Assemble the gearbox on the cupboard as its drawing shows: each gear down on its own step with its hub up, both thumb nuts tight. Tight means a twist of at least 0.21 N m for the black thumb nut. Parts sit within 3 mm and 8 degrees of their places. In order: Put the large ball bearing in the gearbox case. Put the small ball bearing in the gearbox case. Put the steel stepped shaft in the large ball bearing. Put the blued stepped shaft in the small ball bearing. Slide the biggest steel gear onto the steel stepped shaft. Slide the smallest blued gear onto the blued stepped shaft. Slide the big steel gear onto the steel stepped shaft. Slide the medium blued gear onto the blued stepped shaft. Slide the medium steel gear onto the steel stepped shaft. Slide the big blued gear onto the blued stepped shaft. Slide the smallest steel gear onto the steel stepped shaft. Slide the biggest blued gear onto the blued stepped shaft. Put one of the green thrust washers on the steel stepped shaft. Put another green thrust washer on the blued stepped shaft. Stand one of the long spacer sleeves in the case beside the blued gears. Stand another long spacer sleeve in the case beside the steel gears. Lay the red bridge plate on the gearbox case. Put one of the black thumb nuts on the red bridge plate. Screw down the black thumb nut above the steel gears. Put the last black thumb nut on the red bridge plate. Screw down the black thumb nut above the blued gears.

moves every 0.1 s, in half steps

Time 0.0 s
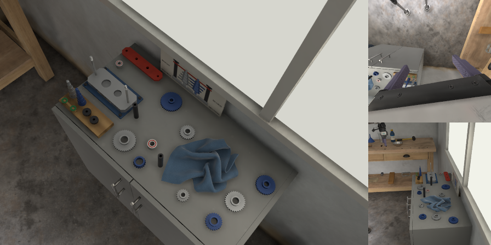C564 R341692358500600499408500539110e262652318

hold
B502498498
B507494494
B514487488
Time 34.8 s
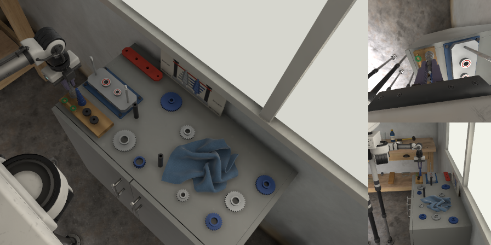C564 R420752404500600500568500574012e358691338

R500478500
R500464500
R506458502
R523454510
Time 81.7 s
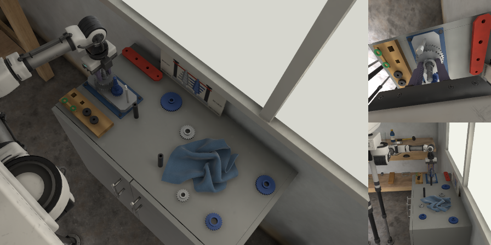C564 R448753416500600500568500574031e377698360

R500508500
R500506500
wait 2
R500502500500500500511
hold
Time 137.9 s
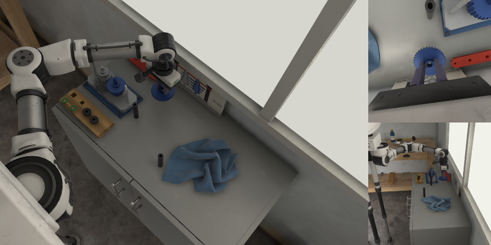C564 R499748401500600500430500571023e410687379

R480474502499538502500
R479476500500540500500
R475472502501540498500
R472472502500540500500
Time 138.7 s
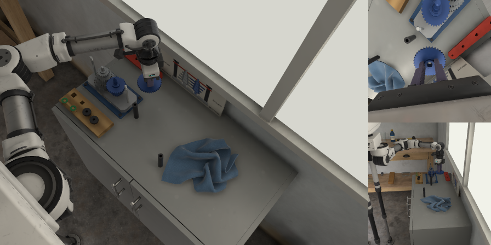C564 R487737402500600500481500598023e400682375

R459466505500540500500
R459466505500540500500e469486484
R459466505500540500500e472480484
R458466503500540500500
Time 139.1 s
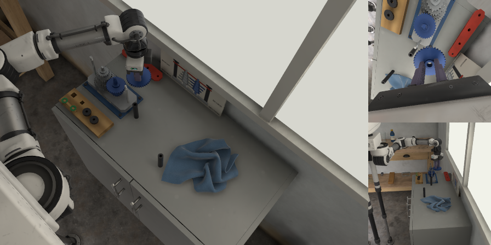C564 R480731403500600500506500600023e393680371

R461470503500538500500
R466474503500538500500
R470480504500540500500
R473484503500540500500
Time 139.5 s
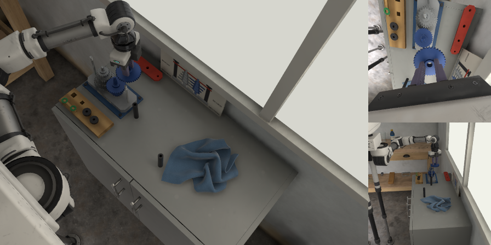C564 R472725404500600499534501594023e388679368

R477486502500540500500e485494490
R479490500502538501500
R483492501502534501500
R483496501500528500500
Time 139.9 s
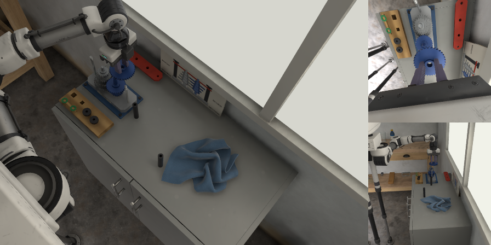C564 R467723405500600500562500579023e385679367

R472504505500516500500
R462514504500506500500
R466532503
R479546503e484522489
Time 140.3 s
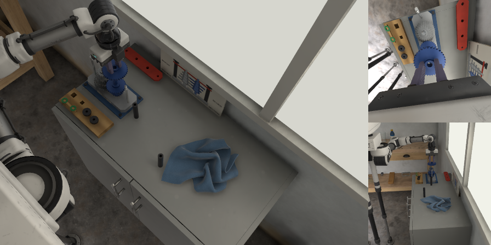C564 R461725405500600499567500574023e381682364

R492542501e494514495
R497526500
R500512500
R500504500
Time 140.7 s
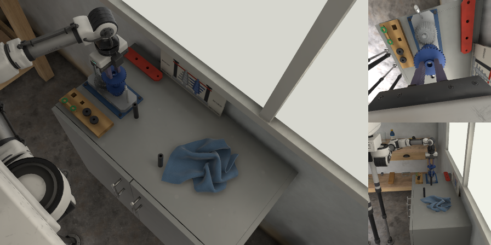C564 R459733406500600499567500574023e380685363

R500502500
hold
hold
hold
hold
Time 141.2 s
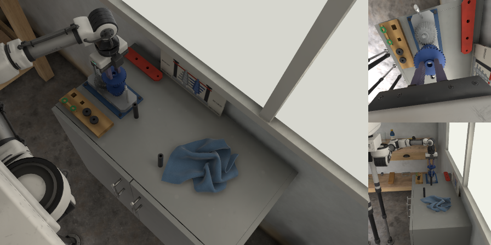C564 R459734406500600499567500574023e380685363

R500508500500498500500e502498501
R500520500e497504500
R500526500500496500500e497506500
R500526500500496500500
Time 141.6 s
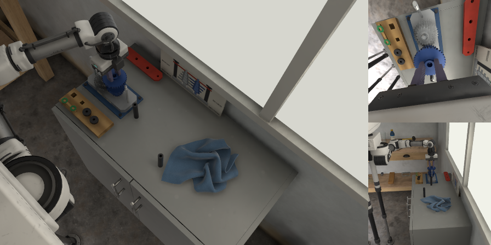C564 R459738406500600499566500575023e379686363

R500512500
hold
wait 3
R500498500
R498500499
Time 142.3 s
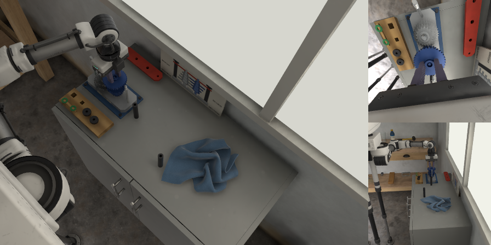C564 R459739406500600499565500576023e379687363

R498504499
R500506500
R500508500
R500508500
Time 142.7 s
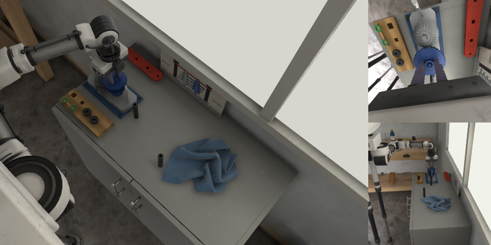C564 R459741406500600499565501576023e379688363

R500508500
R500506500
R500508500
R500508500
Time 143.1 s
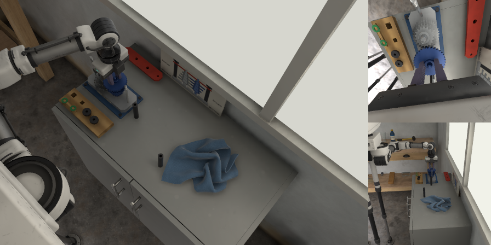C564 R459743406500600499565500576023e379689362

R500508500
R498506499
R498504499
hold
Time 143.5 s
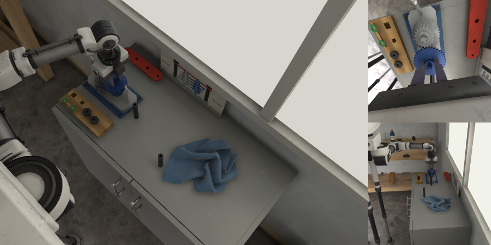C564 R459745406500600499566500576023e379690362

R500498500
R500498500
hold
R500500500500498500511
hold
R500500500500500500500
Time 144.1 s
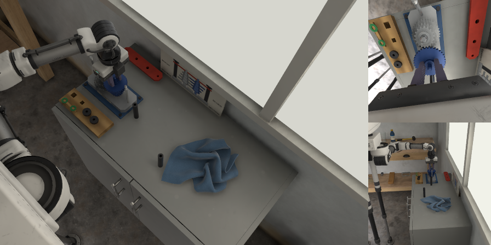C564 R459745406500600499565500576023e379690362

hold
hold
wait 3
R500490500
R500478500
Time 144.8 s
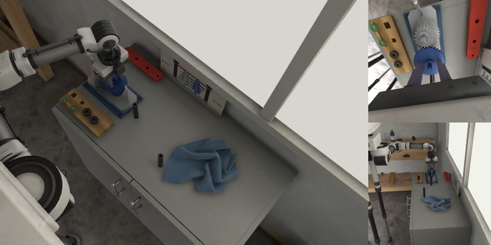C564 R459744406500600499565500576034e379690362

R498460499
R493450496e494472498
R475444495
R455448491
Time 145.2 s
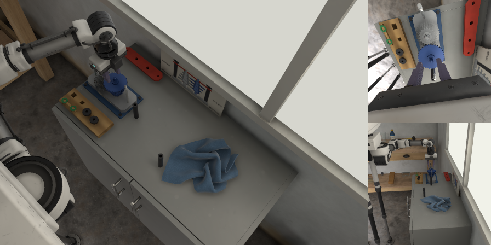C564 R457735405500600499565500576034e378685361

R431472485
R413500481500502500500e442504442
R405526482e438514434
R405540482500502500500e442520429
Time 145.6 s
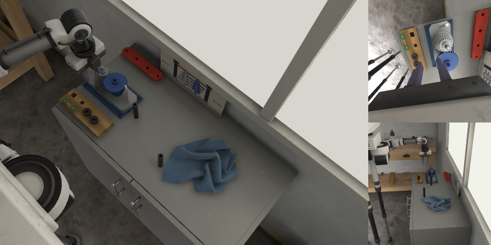C564 R443732403500600500566500575034e366685350

R405550482499502502500
R408552482500504503500
R415560482
R425568483e468532436
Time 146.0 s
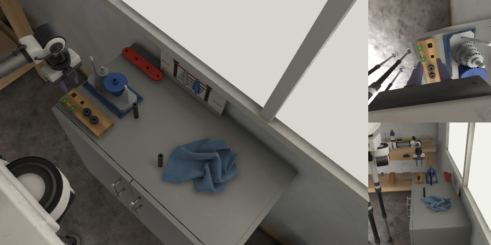C564 R421744399500600500567500574034e356692335

R448568490e479528453
R470562495e489524472
R489548498
R496530499
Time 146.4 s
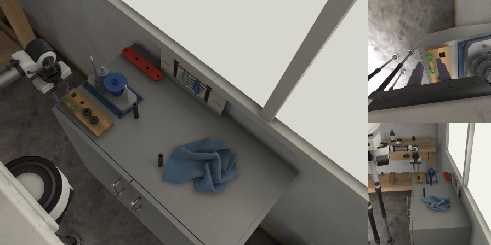C564 R414757397500600500567500574034e354697329

R500514500
hold
hold
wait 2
R502510501
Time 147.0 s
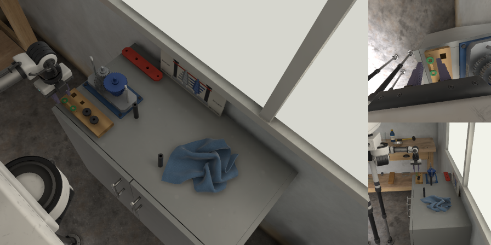C564 R414759397500600500567500574034e354698329

R502522501
R503528500
R503526500
R502516501
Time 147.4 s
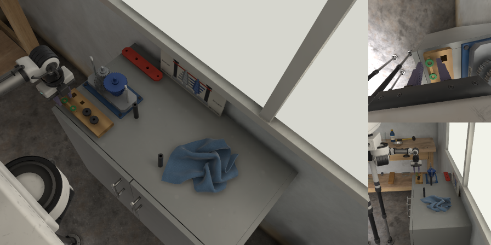C564 R414763397500600500567500574034e354701329

R500506500
hold
R500500500500500500466
R500500500
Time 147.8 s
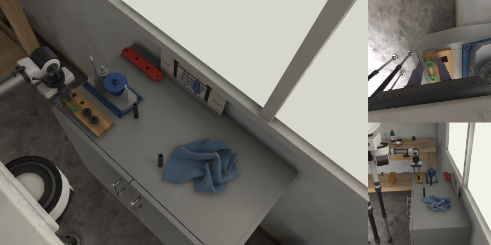C564 R414765397500600500567500574034e354701329

hold
hold
hold
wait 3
R500490500
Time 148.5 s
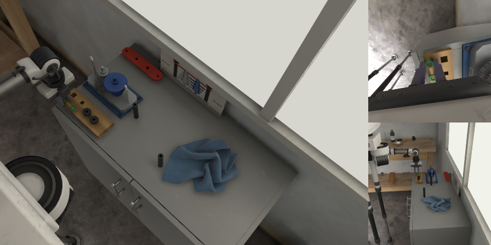C564 R414765397500600500567500574021e354701329

R503478503
R513462509
R528450516
R548440528e519468548
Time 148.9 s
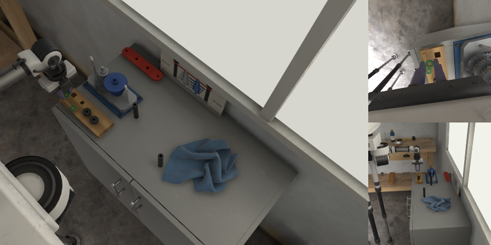C564 R418756400500600500567500574021e355698332

R562434535e530464563
R571432540e538464569
R574432543e547464574
R574434543e551464570
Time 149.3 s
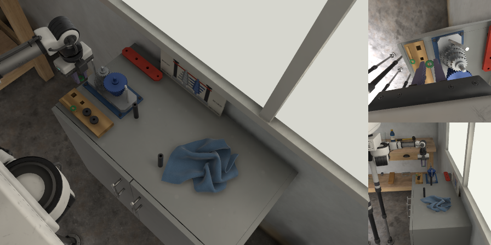C564 R433742408499600500567501574021e364690346

R573436541e552464566
R567448539
R559468532
R541490522
